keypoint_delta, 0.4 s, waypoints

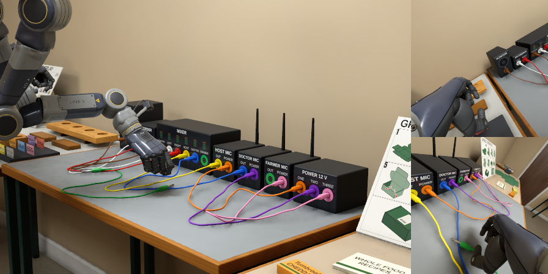R -129 455 1697, 15 98 16, 76 -1 -65, 12, tips 17 28 106, 17 66 107, 6 43 74, -10 40 66, -21 39 60. L -582 294 2230, 24 97 -7, -77 15 -61, 12, tips 17 -27 106, 17 -66 108, 6 -43 74, -10 -40 66, -22 -39 59. Base. Camera 504, 0 20 98, 100 0 0

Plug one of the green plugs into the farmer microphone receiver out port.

R502501498496499504503500498t500500500i500500500m500500500r500500499l499500499 L502499498496501498503499503t500500500i500500500m500500500r500500500l501500499 B500510500
